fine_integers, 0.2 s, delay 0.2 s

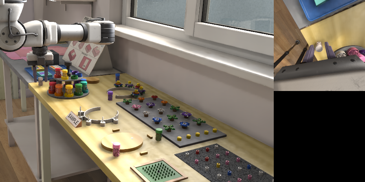R 368 396 32, -1 0 -100, 100 4 -1, 36. Base. Camera 256 -1178 488, 33 89 -31, 94 -33 5
36779,39644,3204,-21685,-22676,111,3619,0,0,0

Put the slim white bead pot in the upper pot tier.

36767,39648,3181,-21707,-22653,113,1619,-9,-2,1
